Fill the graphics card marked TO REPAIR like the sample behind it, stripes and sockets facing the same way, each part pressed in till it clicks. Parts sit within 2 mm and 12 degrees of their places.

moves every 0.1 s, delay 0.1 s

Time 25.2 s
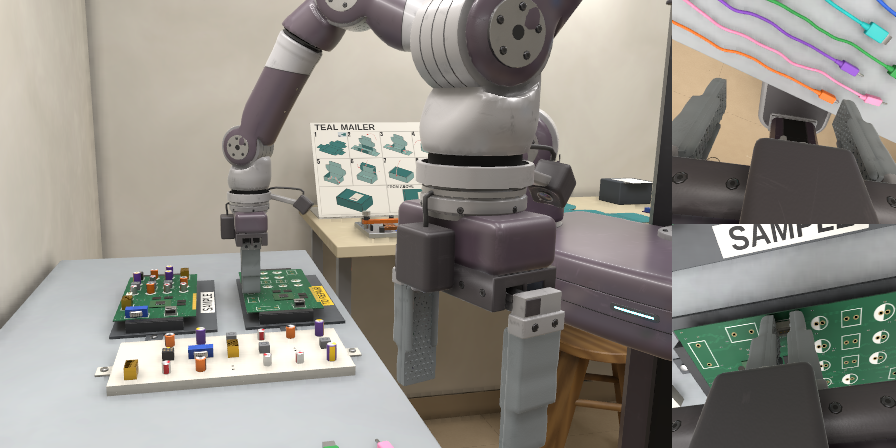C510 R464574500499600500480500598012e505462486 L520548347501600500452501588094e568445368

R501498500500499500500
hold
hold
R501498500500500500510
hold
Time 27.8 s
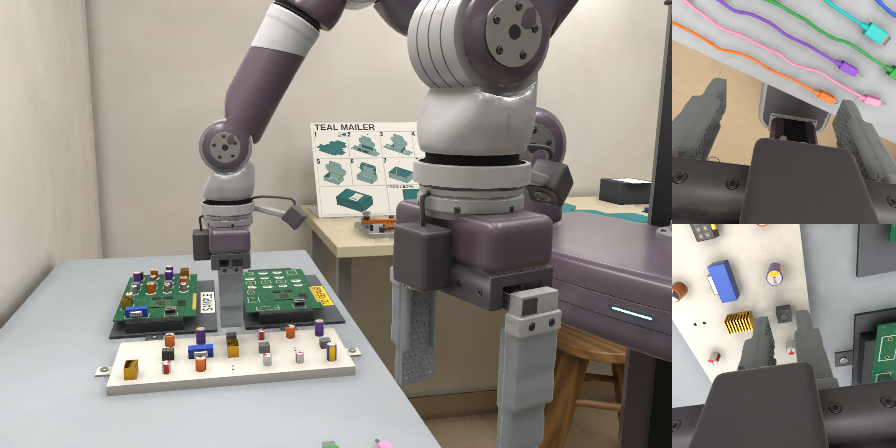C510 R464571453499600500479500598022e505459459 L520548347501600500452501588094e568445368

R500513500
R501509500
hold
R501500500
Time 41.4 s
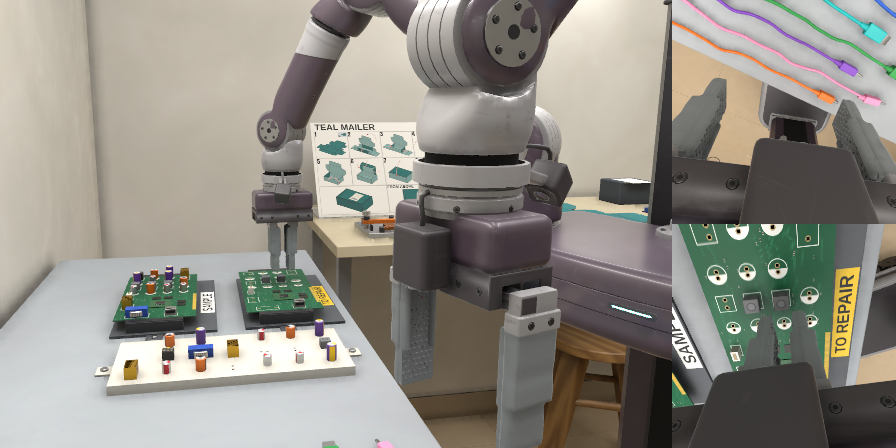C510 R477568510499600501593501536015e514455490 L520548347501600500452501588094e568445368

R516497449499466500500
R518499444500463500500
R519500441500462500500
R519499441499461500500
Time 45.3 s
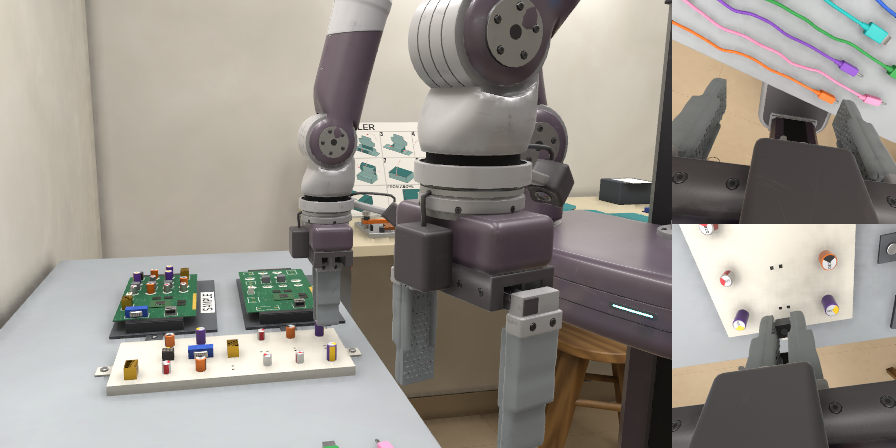C510 R495568448499600499479500598012e522446456 L520548347501600500452501588094e568446368

hold
hold
R496497511
R490494523
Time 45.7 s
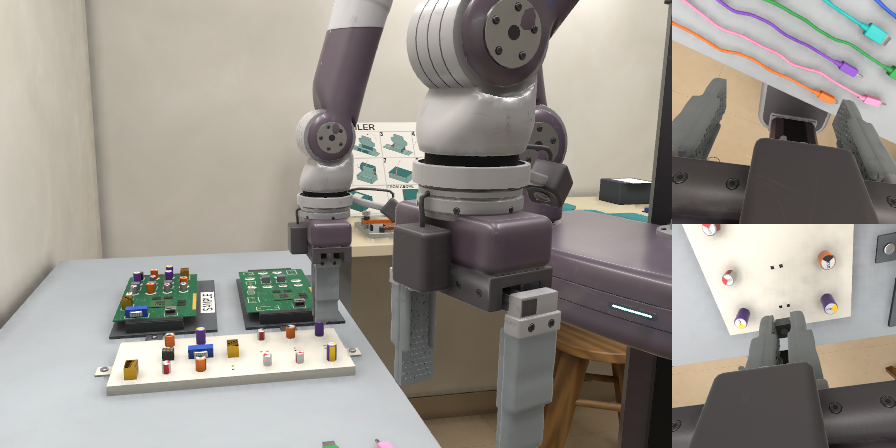C510 R495568449499600500479500598012e522446457 L520548347501600500452501588094e568446368

R483494536
R478497546
R474499553
R472499556
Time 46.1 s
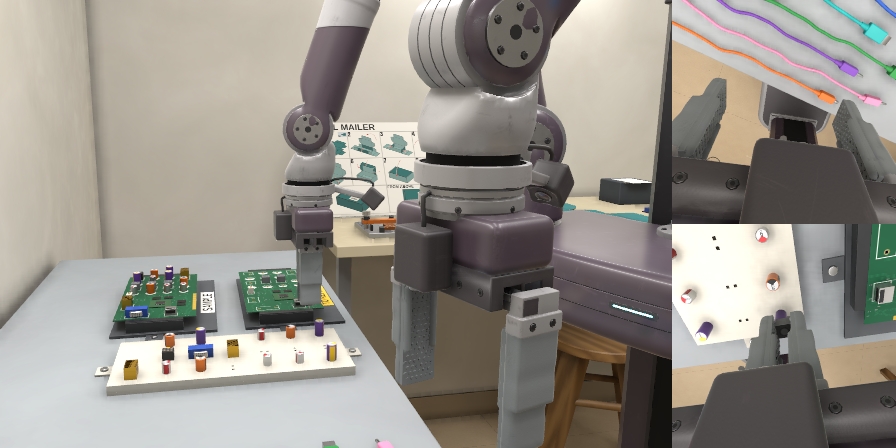C510 R486566465499600498479501598012e519447468 L520548347501600500452501588094e568446368

R472499557
R473499557
R472499557
R473499556
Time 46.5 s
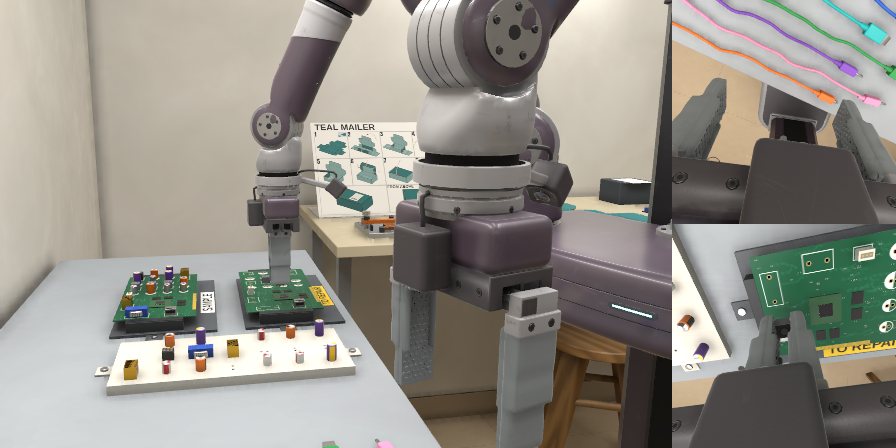C510 R474566490500600499479501598012e512452481 L520548347501600500452501588094e568446368

R476501551
R480503543
R485508531
R490511521
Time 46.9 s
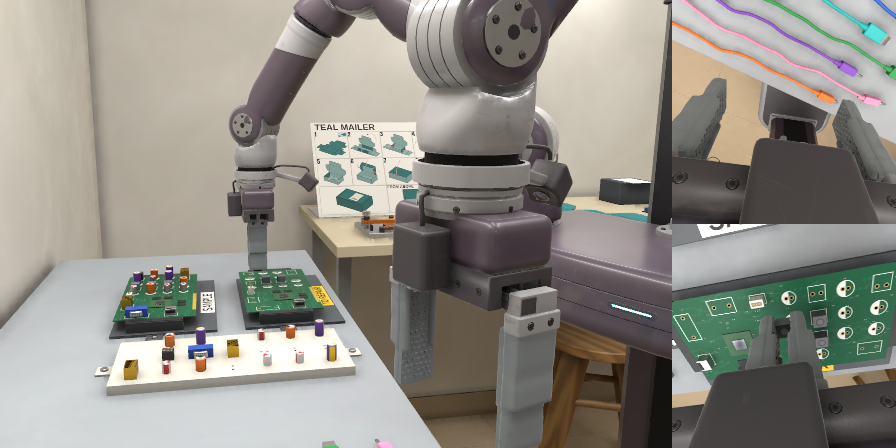C510 R464567510500600499479501598012e507460491 L520548347501600500452501588094e568446368

R496508510
hold
R501499500
hold
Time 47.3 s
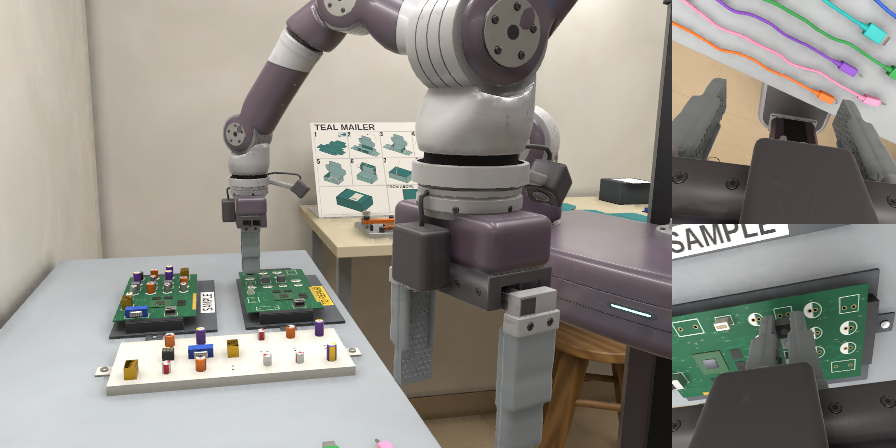C510 R462570514499600500479500598012e506462493 L520548347501600500452501588094e568446368

R501500500
R501504500
R501507499
R501507499
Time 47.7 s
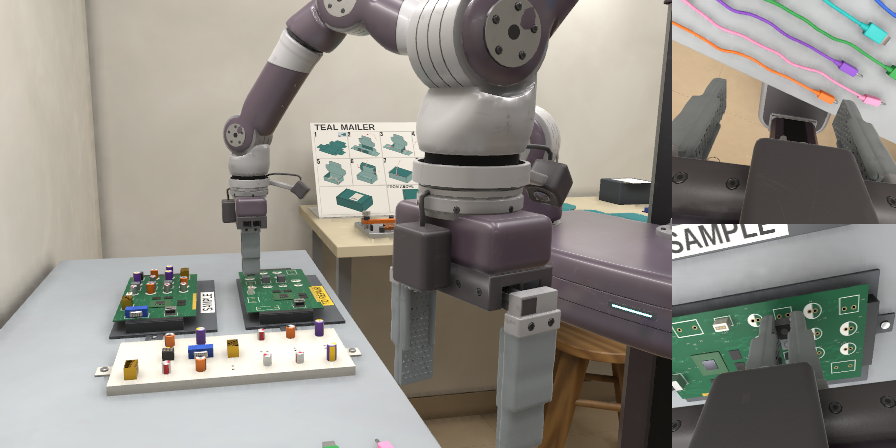C510 R462572515499600500479500598012e505464493 L520548347501600500452501588094e568446368

R501507500
R501509500
R501509499
R501504500
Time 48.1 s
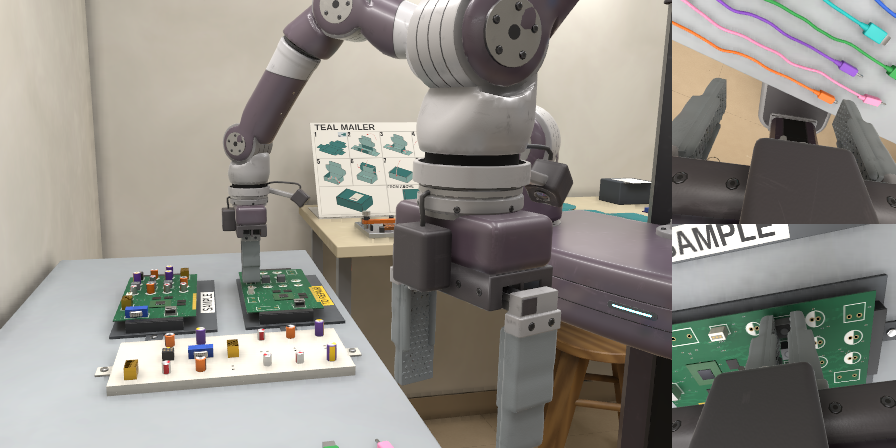C510 R462574514499600500479500598012e504465494 L520548347501600500452501588094e568445368

R501499500
R501498500
hold
hold
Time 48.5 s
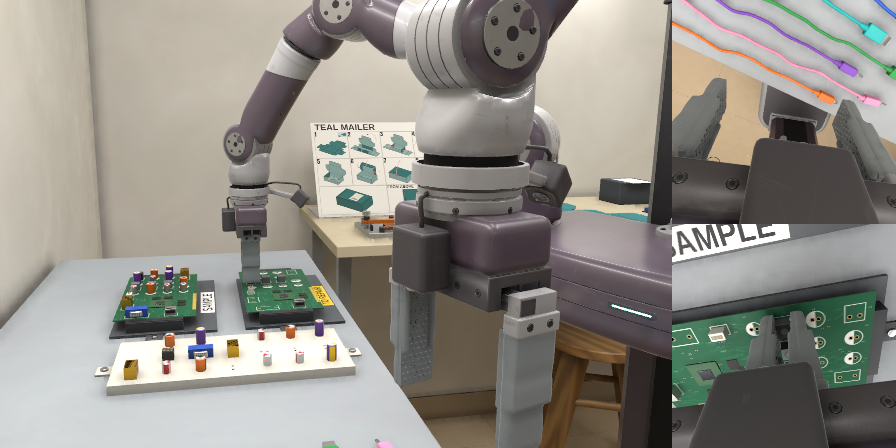C510 R462574514499600500479500598012e504465494 L520548347501600500452501588094e568446368

R501498500500500500510
hold
hold
hold
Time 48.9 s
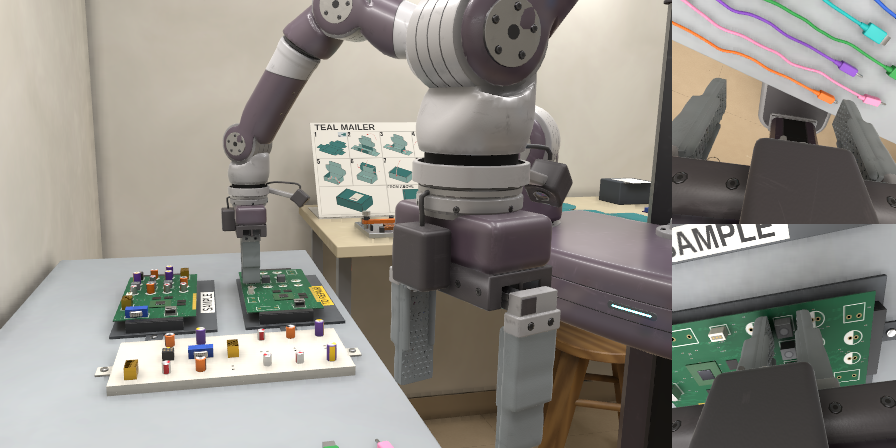C510 R462574514499600500479500598022e504465494 L520548347501600500452501588094e568446368

R501497499
R501490499
R501483498500501500500
R499484488500507500500
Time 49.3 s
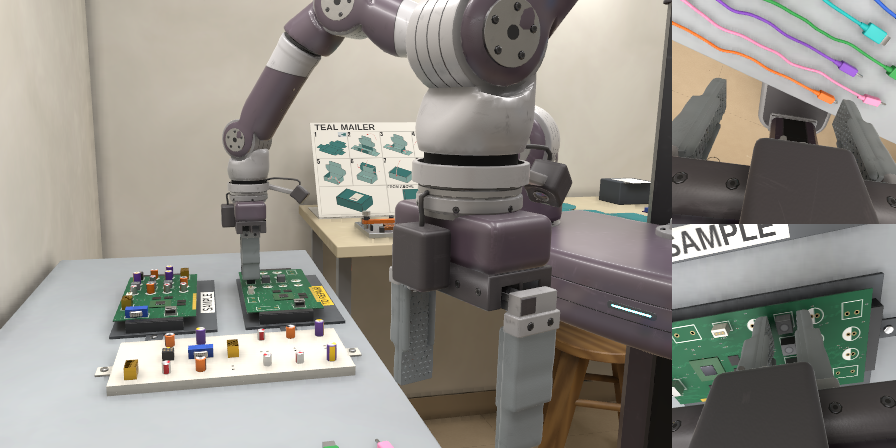C510 R462571514499600500479500598022e506462493 L520548347501600500452501588094e568446368

R496489474500515500500
R493494459500524500500
R491497447500531500500
R488498440500535500500
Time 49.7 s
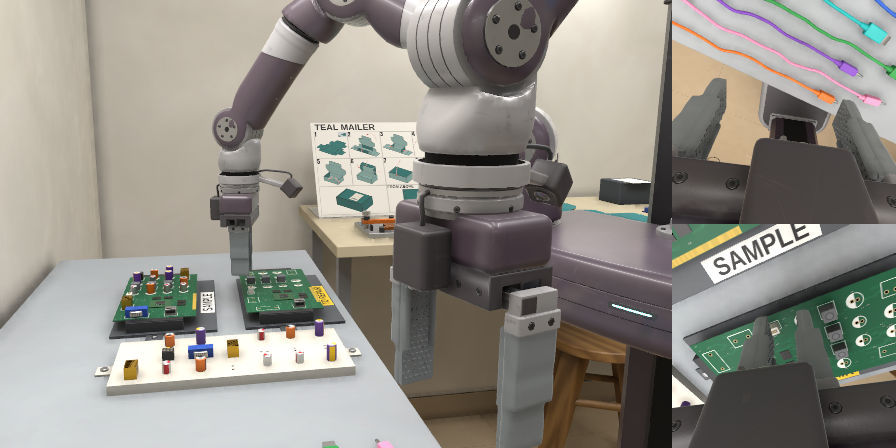C510 R458568498499600501513500599022e505459483 L520548347501600500452501588094e568446368

R488498436499538500500
R488499435499539501500
R488499434499539501500
R487499434499539501500
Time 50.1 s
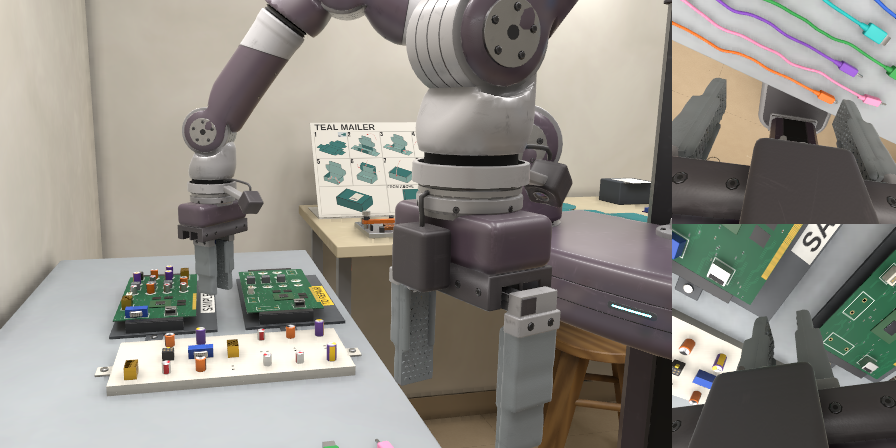C510 R453568470499600501565500576022e502460468 L520548347501600500452501588094e568445368

R487499436499538500500
R489500442499534500500
R491502451499529501500
R493506464499521501500
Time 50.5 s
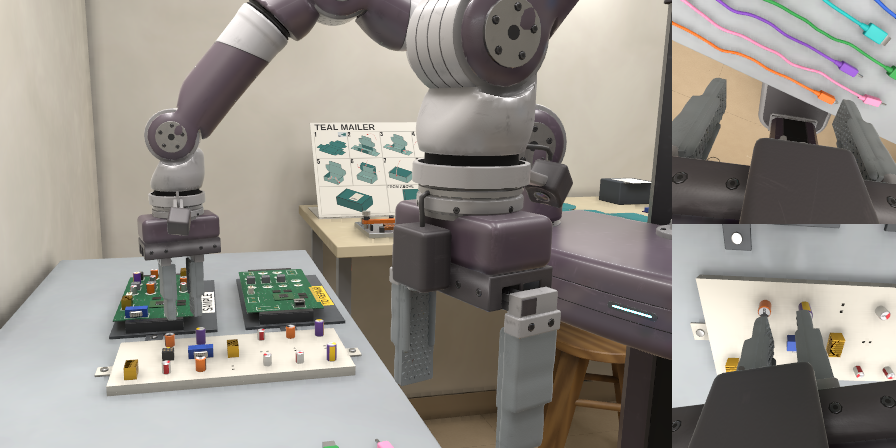C510 R447568445499600501594500534022e499464454 L520548347501600500452501588094e568445368

R496509476499514501500
R498507488499507500500
hold
hold
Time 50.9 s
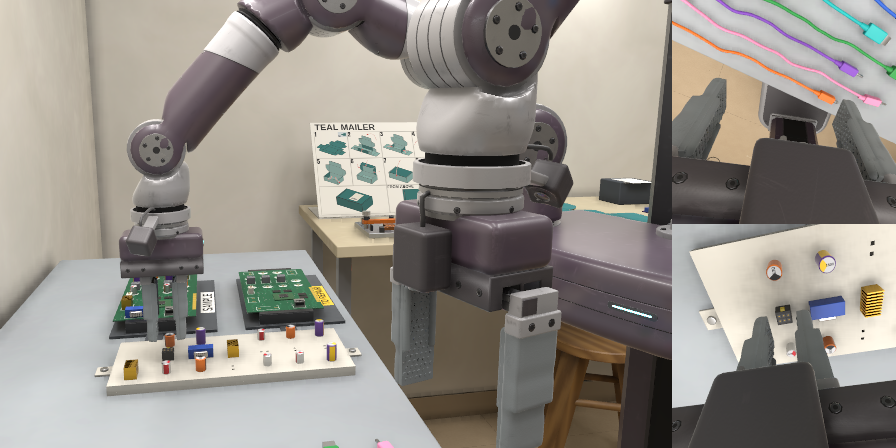C510 R446571438500600500598500521022e497467451 L520548347501600500452501588094e568445368

R501499500
R501500500
R501507500
R501514500
R501513500
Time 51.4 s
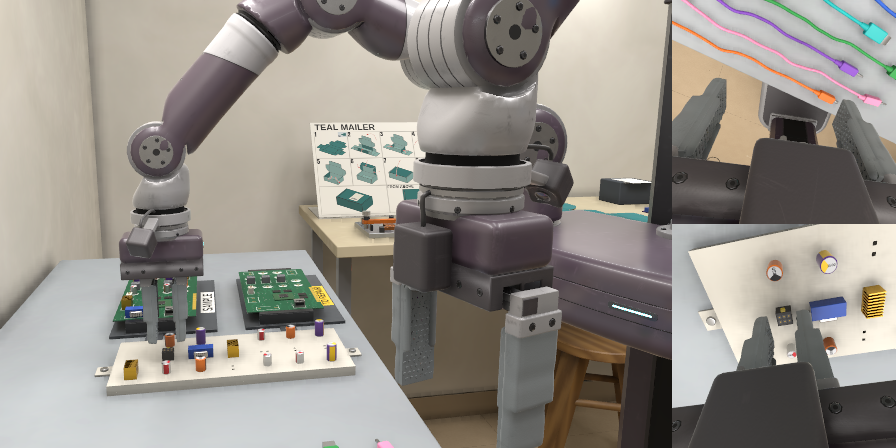C510 R446573438500600500598500521022e496469450 L520548347501600500452501588094e568445368

R501508500500500501500
R501503500
hold
hold
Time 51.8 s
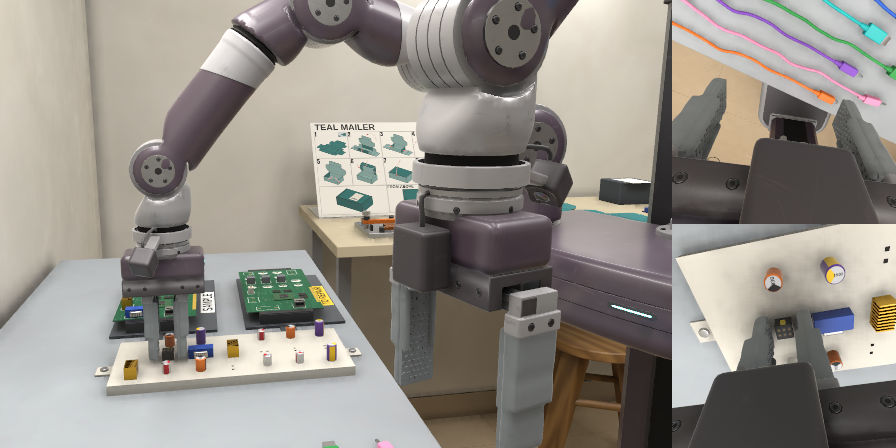C510 R446577438499600500598501521022e495470450 L520548347501600500452501588094e568445368

R501499500500500500478
hold
hold
hold
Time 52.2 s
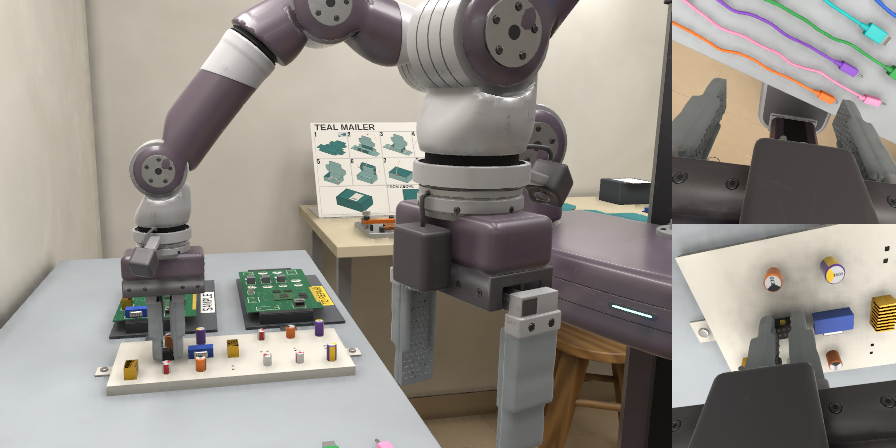C510 R446577438499600500598501521013e495471450 L520548347501600500452501588094e568445368

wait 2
R501490500
R501480502500499500500
R503476513500494500500
R504478526500488500500
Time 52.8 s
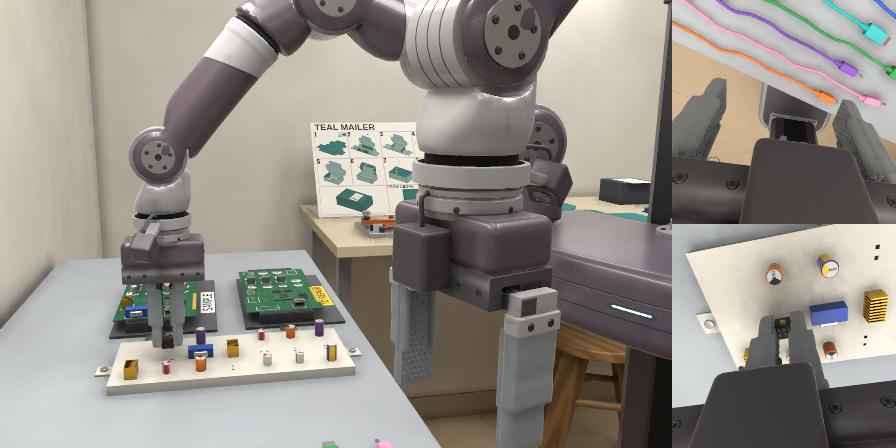C510 R446570440499600500597501525013e498466452 L520548347501600500452501588094e568445368

R507484541500480500500
R508490553500474500500
R509495560501470499500
R510499564501468499500
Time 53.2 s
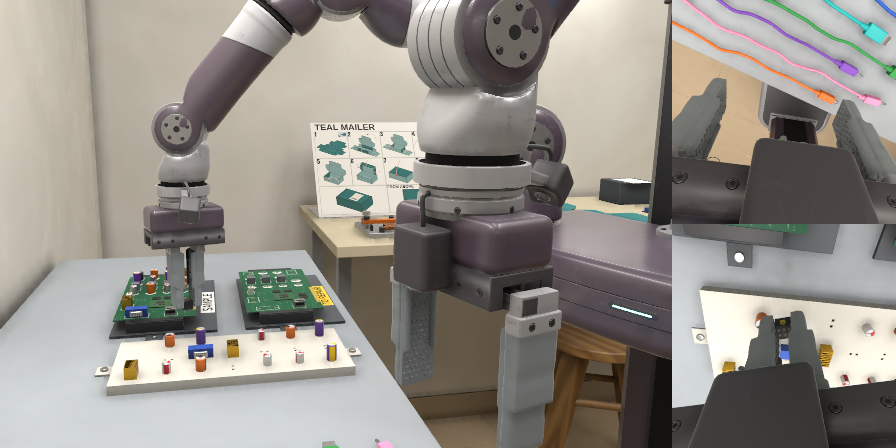C510 R449565462499600499581502558013e501460464 L520548347501600500452501588094e568445368

R510500566501467500500
R510500566501467500500
R511499566501468500500
R510499566501468500500
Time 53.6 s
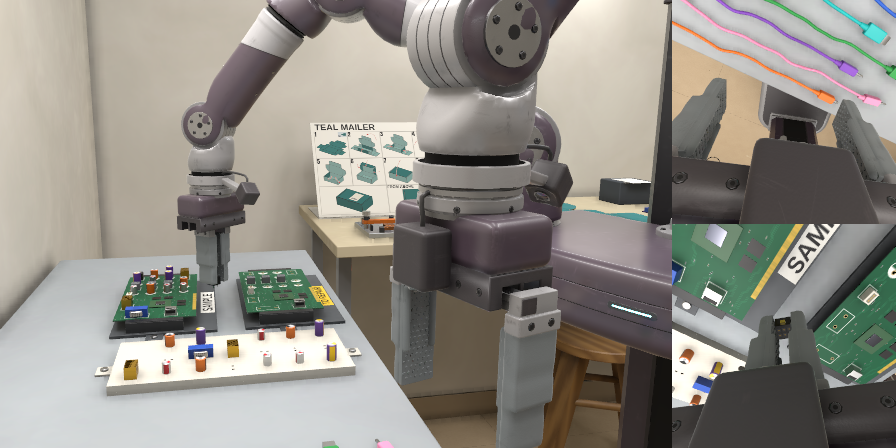C510 R453566490499600499544502590013e503460480 L520548347501600500452501588094e568445368

R510499566502467501500
R510500565502468501500
R509501558501471500500
R508503549501475500500
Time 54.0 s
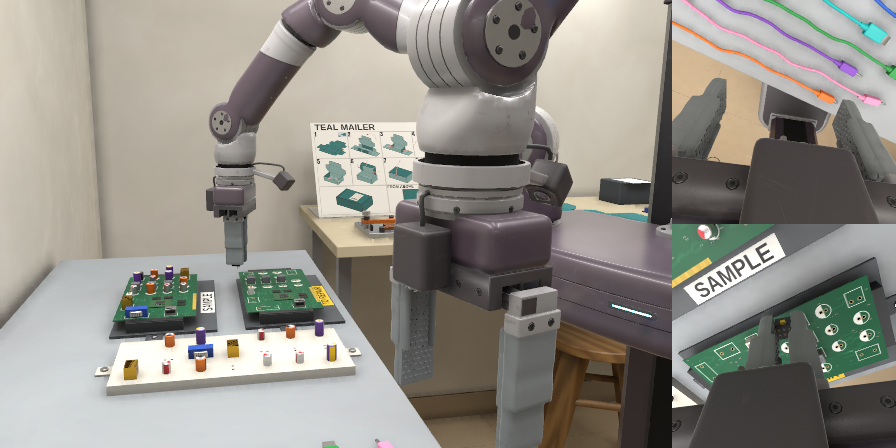C510 R457566518499600499499501600013e505463494 L520548347501600500452501588094e568446368

R506508536501482500500
R504512524501488500500
R502509512501494500500
hold
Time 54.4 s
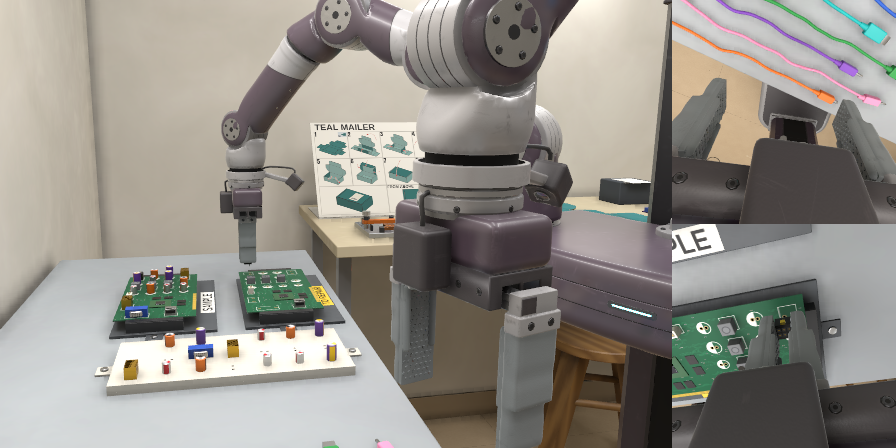C510 R459570529499600499479500598013e505468501 L520548347501600500452501588094e568446368

hold
hold
hold
R501503500
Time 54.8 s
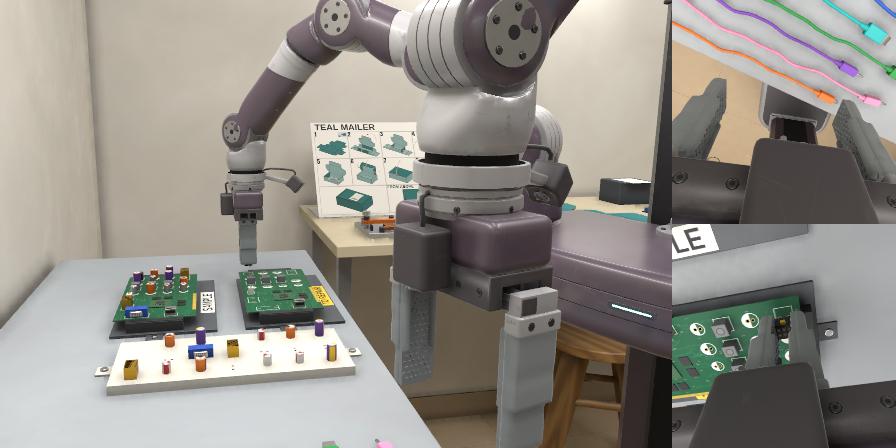C510 R459570529499600500479500598013e505468501 L520548347501600500452501588094e568446368

R501507499
R501508499
R501507500
R502504500
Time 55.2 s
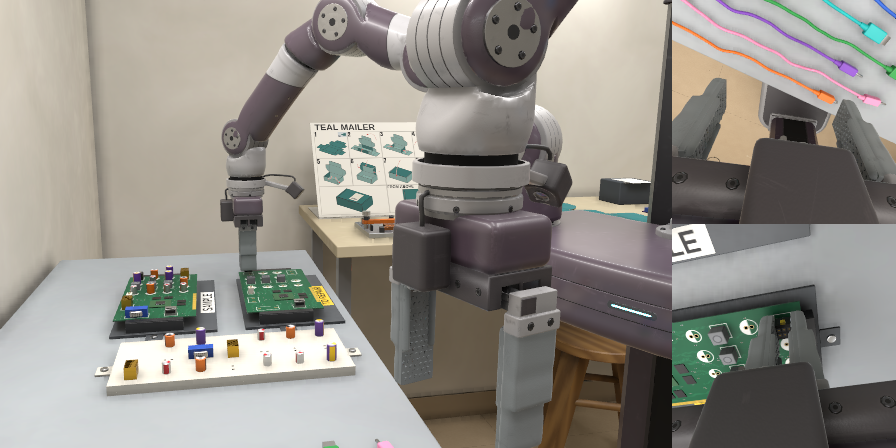C510 R459574529499600500479500598013e504470501 L520548347501600500452501588094e568446368

hold
hold
R501505500
R501509500
R501505499
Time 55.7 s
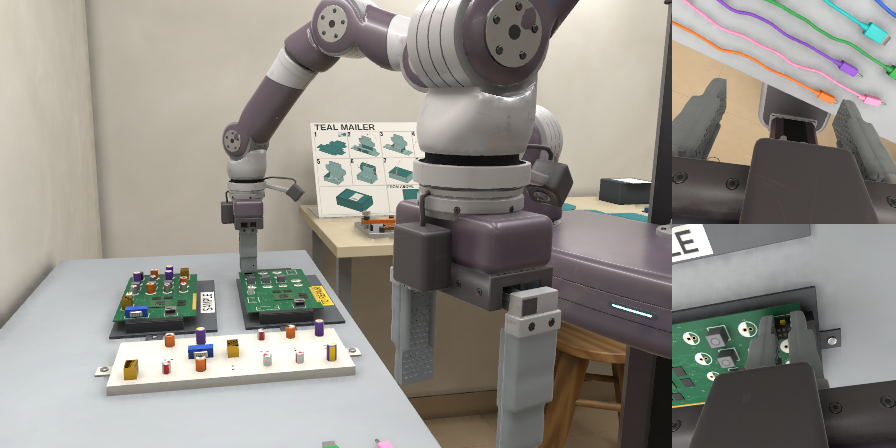C510 R459574529499600500479500598013e503471502 L520548347501600500452501588094e568446368

R501500499
R501499500
hold
hold
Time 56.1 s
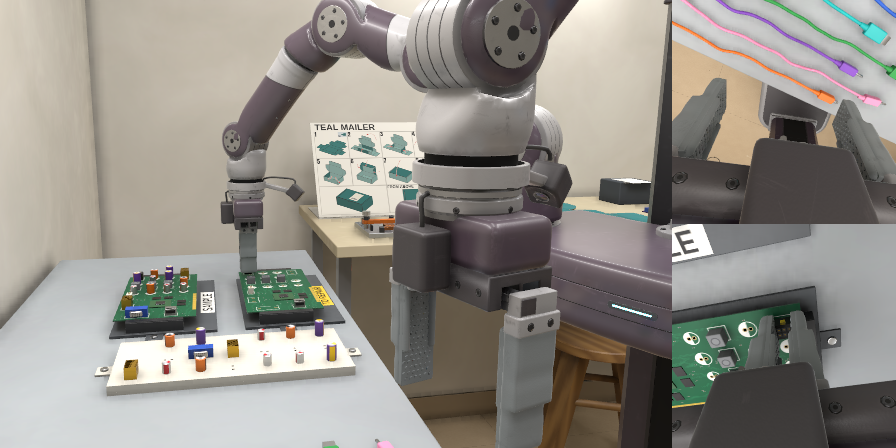C510 R459574529499600500479500598013e504470501 L520548347501600500452501588094e568446368

R501499499501500501510
R501499499501500500506
R501499500500500500500
hold
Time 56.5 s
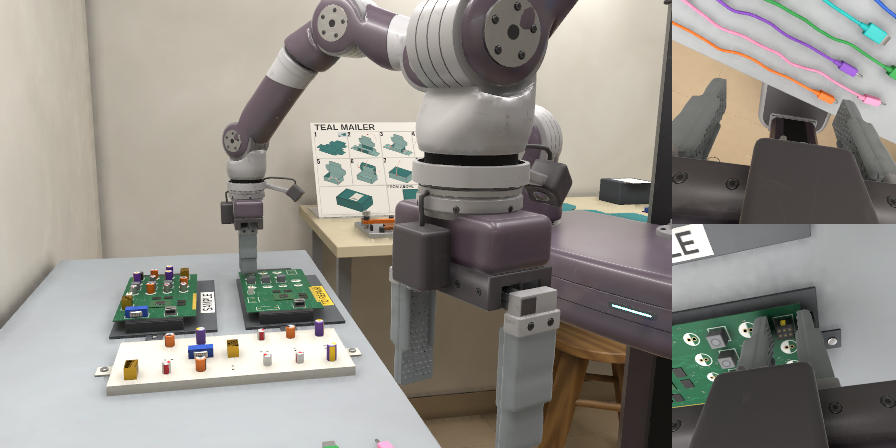C510 R459574529499600500479499598019e504470501 L520548347501600500452501588094e568446368

R501498500
R502492499
R501487499
R501490500
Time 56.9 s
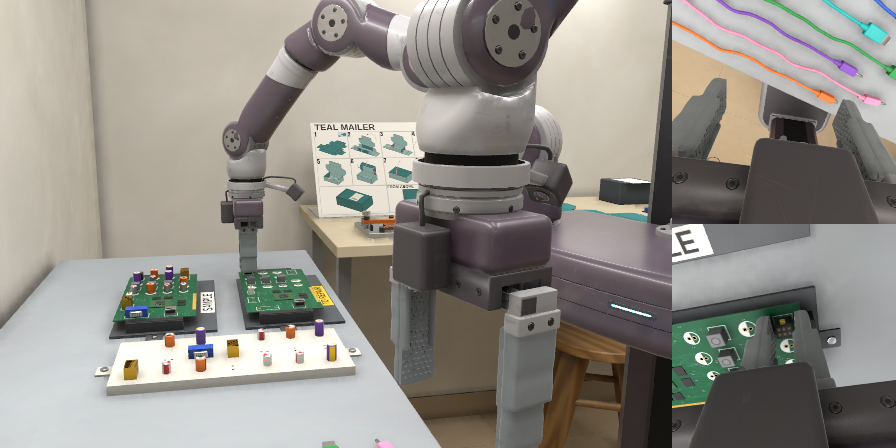C510 R459572529499600500479500598019e505469501 L520548347501600500452501588094e568446368

hold
hold
hold
R501499499500500500481
